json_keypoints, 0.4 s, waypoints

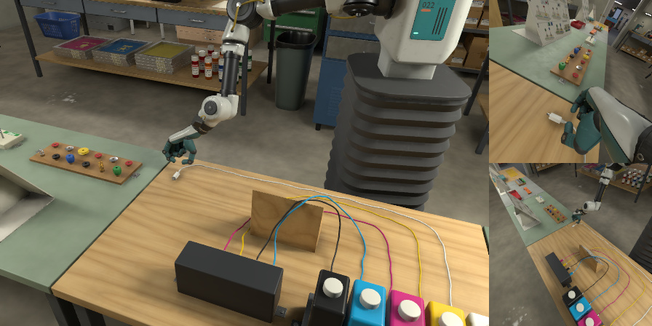R 161 -682 34, 29 -5 -96, -19 -98 0, 10, tips 17 30 106, 17 65 108, 6 44 74, -10 40 66, -22 39 59. Base. Camera 1098 -396 703, -82 -7 -56, -10 99 3
{"arm": {"points": [125.9, -675.9, 148.6, 163.4, -667.7, 33.9, 157.9, -697.0, 33.9], "thumb": [17.3, 29.5, 106.1], "index": [17.5, 65.1, 107.7], "middle": [6.1, 43.6, 73.9], "ring": [-10.1, 40.2, 65.9], "little": [-21.6, 39.2, 59.4]}, "base": [0.0, 0.0, 0.000]}

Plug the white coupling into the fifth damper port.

{"arm": {"points": [146.3, -679.8, 108.6, 183.9, -672.1, -6.0, 178.2, -701.0, -6.1], "thumb": [16.6, 29.3, 105.5], "index": [17.1, 64.7, 107.6], "middle": [6.0, 43.8, 74.2], "ring": [-10.3, 40.4, 65.5], "little": [-21.1, 39.1, 59.0]}}
